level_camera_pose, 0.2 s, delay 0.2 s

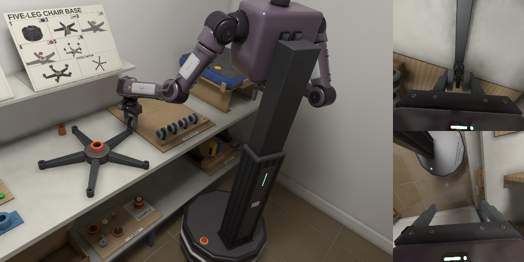R 482 785 1434, 0 100 0, -66 0 76, 110. L -230 893 1261, 1 100 4, -88 -1 48, 46. Base. Camera 961, 8 58 81, 99 -13 0
R621696609500600500434500576110 L443723565501600504412499548046 B500500500

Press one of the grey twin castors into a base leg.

L442724565500600502412499547062
